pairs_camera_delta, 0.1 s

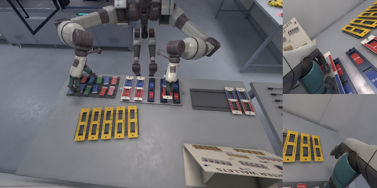R -335 -66 787, 2 56 83, -51 72 -47, 119, tips 21 -14 152, 30 130 154, 6 130 155. L 177 -45 865, 4 61 79, 10 -79 60, 3, tips 24 -40 133, 27 -72 135, 9 -54 87. Base. Camera 761, -3 -57 -82

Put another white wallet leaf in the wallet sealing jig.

R: position x=+0 y=+0 z=+0 thumb thumb_x=+0 thumb_y=+0 thumb_z=+0 index index_x=+0 index_y=+0 index_z=+0 middle middle_x=+0 middle_y=+0 middle_z=+0 | L: position x=-48 y=-3 z=+15 rotation rx=+0.3 ry=+0.6 rz=+0.3 grip=-2 thumb thumb_x=+0 thumb_y=-1 thumb_z=+0 index index_x=+0 index_y=+2 index_z=+0 middle middle_x=+0 middle_y=+0 middle_z=+0
